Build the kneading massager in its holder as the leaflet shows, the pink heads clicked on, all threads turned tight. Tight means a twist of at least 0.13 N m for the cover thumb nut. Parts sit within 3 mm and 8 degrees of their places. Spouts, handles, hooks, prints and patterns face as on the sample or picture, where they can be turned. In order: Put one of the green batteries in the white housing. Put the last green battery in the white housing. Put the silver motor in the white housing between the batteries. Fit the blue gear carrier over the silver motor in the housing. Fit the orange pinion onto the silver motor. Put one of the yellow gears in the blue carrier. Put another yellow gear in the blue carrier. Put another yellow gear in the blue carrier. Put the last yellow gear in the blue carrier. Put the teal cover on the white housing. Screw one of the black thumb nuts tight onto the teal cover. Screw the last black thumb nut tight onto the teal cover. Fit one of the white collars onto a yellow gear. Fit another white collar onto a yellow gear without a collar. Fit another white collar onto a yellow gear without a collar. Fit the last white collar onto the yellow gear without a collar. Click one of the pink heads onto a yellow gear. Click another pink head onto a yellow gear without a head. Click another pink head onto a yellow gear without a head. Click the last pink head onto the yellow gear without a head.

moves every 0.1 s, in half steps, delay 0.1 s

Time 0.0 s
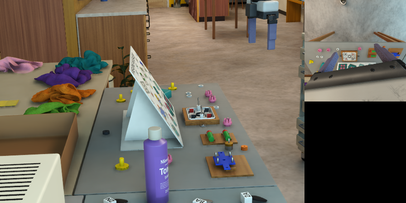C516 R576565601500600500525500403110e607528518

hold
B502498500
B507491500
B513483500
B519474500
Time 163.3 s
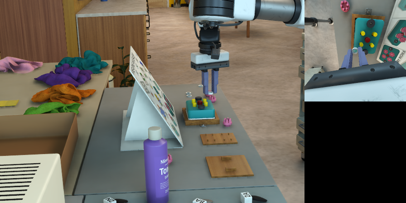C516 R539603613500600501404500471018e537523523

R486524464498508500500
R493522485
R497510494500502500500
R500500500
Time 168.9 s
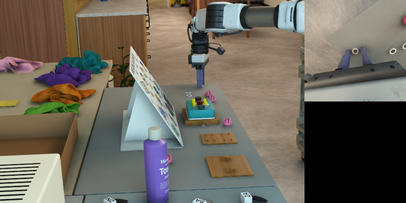C516 R540622705499600500472500404031e549544617

R500500500500500500482
hold
hold
hold
hold
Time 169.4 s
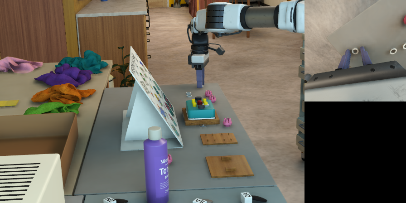C516 R540622705499600500472500404019e549545617

hold
hold
R500500500500500500493
R500500500500500500504
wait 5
R499486484500494500500
R498472464500486500500
R494466428500468500500
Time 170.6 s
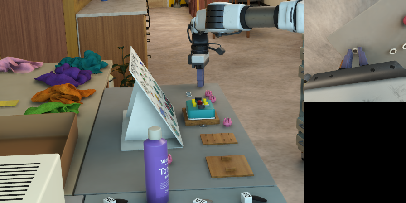C516 R540620703499600500475500403018e546542613

R493472398500452500500
R491476374500436500500
R492478364500428498500
R493478361498424498500
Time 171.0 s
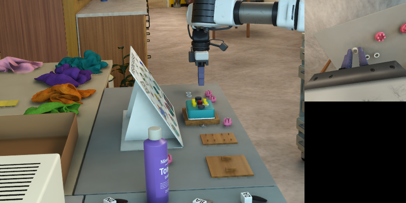C516 R539615682499600501510501401018e533535590

R493478361498424498500
R493476361498424498500
R493476359500424498500
R493476361500422498500
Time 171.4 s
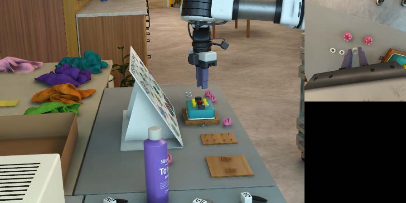C516 R538610654499600500559500419018e529527563

R492478364500424498500
R492480367498426498500
R492484378498432498500
R495496408500448500500
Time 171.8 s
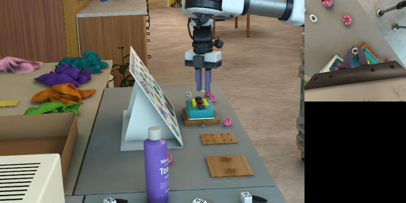C516 R537606626500600500592500460018e532519537

R496508438500466500500
R499512470498484500500
R498506490
R500500500500500500500
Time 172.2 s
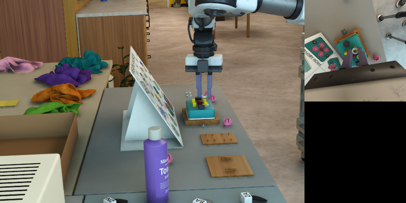C516 R536607615500600500598500481018e535518530

hold
R500500500
R500506500
R500510500
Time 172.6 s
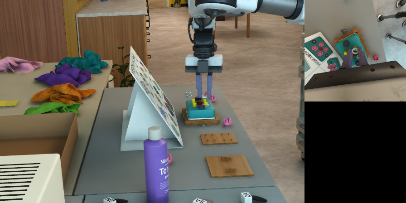C516 R536607615500600500598500481018e535519530

R500512500
R500510500
R500510500
R500510500
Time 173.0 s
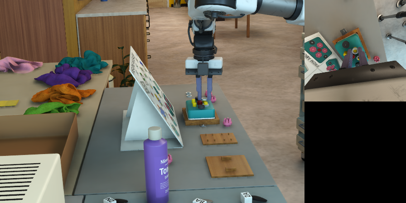C516 R536609615500600500598500480018e535520530

R498512500
R498510500500500500510
R500506500500500500505
R500500500
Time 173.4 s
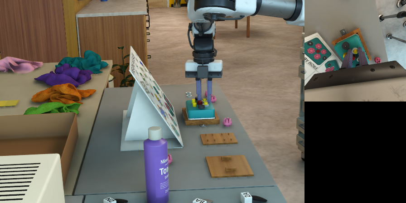C516 R536611615500600500598500480020e534521530

hold
hold
hold
hold
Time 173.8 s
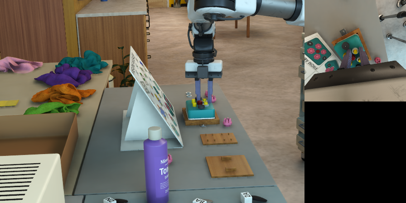C516 R536611615500600500598500480023e534521530

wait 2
R499480508
R498462523
R491464556
R486484589
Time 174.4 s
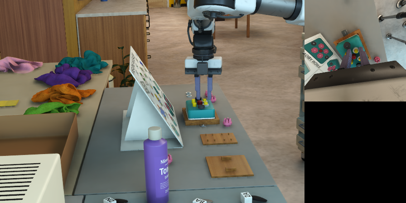C516 R535606618500600500598500481023e533519534

R483508616
R481524629500500500507
R480530633
R480532633
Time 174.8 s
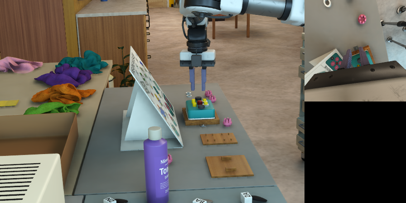C516 R532608642500600500598500480025e529525559

R481532627
R483534616
R486534585
R491534554
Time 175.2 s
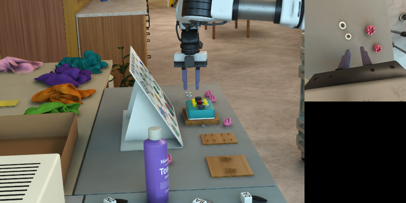C516 R528615667500600499598500480030e531533582

R494522525
hold
hold
hold
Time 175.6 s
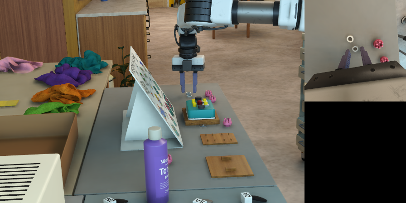C516 R527618672500600500598500480030e531535585

R500508500
R500514500
R500518500
R500516500
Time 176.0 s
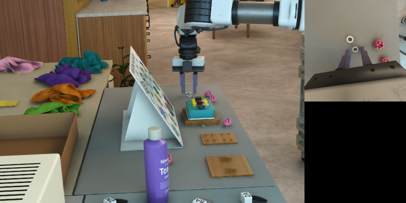C516 R527620672500600500598500480030e531536585

R500512500
R500506500
hold
R500500500500500500483
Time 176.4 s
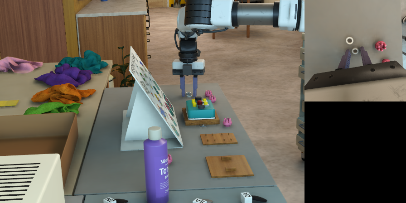C516 R527622672500600500598500480030e531537585

hold
hold
hold
hold
